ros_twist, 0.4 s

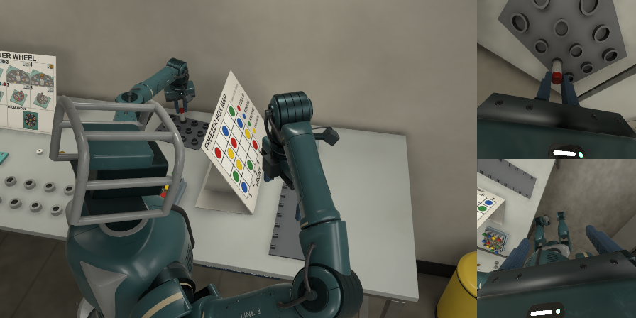R 328 -128 447, 0 0 -100, 0 -100 0, 110. L 423 738 67, 4 18 -98, -98 21 0, 19. Base. Camera -34 -644 1122, 33 66 -68, 88 -47 -2

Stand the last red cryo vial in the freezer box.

right_twist: {linear: {x: 0.000, y: 0.000, z: 0.000}, angular: {x: 0.00, y: 0.00, z: 0.00}}
right_gripper: {position: 0.110}
left_twist: {linear: {x: 0.000, y: 0.000, z: 0.037}, angular: {x: 0.00, y: 0.00, z: 0.00}}
left_gripper: {position: 0.013}
cmd_vel: {linear: {x: 0.000, y: 0.000}, angular: {z: 0.000}}
